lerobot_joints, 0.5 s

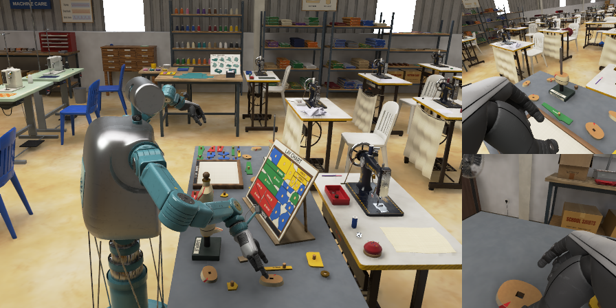R joints 9 84 -28 124 25 -96 172, 387 -544 56, 52 -25 -82, -43 -90 1, 46, tips 15 5 125, 15 88 125, 6 43 74. L joints 61 71 -14 139 64 -102 103, 455 319 330, 42 -38 -82, -70 -71 -4, 18, tips 15 -24 124, 15 -70 125, 7 -43 74. Torso joints 257. Base. Camera -153 -1568 854, 35 87 -33, 93 -37 1
{"right_j1.pos": 8.6, "right_j2.pos": 84.4, "right_j3.pos": -28.1, "right_j4.pos": 124.4, "right_j5.pos": 25.1, "right_j6.pos": -96.4, "right_j7.pos": 172.4, "right_grip.pos": 48, "right_thumb_x.pos": 15.2, "right_thumb_y.pos": 5.2, "right_thumb_z.pos": 124.7, "right_index_x.pos": 15.3, "right_index_y.pos": 88.3, "right_index_z.pos": 125.3, "right_middle_x.pos": 6.2, "right_middle_y.pos": 43.5, "right_middle_z.pos": 74.1, "left_j1.pos": 61.0, "left_j2.pos": 71.4, "left_j3.pos": -13.6, "left_j4.pos": 138.9, "left_j5.pos": 63.8, "left_j6.pos": -101.6, "left_j7.pos": 102.6, "left_grip.pos": 19, "left_thumb_x.pos": 15.4, "left_thumb_y.pos": -24.0, "left_thumb_z.pos": 123.9, "left_index_x.pos": 15.2, "left_index_y.pos": -70.2, "left_index_z.pos": 125.2, "left_middle_x.pos": 6.5, "left_middle_y.pos": -43.5, "left_middle_z.pos": 73.9, "t1.pos": 257.4, "forward.pos": 0.0, "left.pos": 0.0, "turn_left.pos": 0.0}

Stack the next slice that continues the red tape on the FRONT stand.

{"right_j1.pos": 9.6, "right_j2.pos": 82.4, "right_j3.pos": -28.3, "right_j4.pos": 122.4, "right_j5.pos": 23.9, "right_j6.pos": -96.2, "right_j7.pos": 170.5, "right_grip.pos": 48, "right_thumb_x.pos": 15.2, "right_thumb_y.pos": 4.8, "right_thumb_z.pos": 124.6, "right_index_x.pos": 15.4, "right_index_y.pos": 88.5, "right_index_z.pos": 125.3, "right_middle_x.pos": 6.2, "right_middle_y.pos": 43.5, "right_middle_z.pos": 73.5, "left_j1.pos": 61.0, "left_j2.pos": 71.4, "left_j3.pos": -13.6, "left_j4.pos": 139.0, "left_j5.pos": 63.8, "left_j6.pos": -101.6, "left_j7.pos": 102.6, "left_grip.pos": 19, "left_thumb_x.pos": 15.4, "left_thumb_y.pos": -24.0, "left_thumb_z.pos": 123.9, "left_index_x.pos": 15.1, "left_index_y.pos": -70.1, "left_index_z.pos": 125.2, "left_middle_x.pos": 6.5, "left_middle_y.pos": -43.6, "left_middle_z.pos": 74.1, "t1.pos": 257.3, "forward.pos": 0.0, "left.pos": 0.1, "turn_left.pos": 0.0}
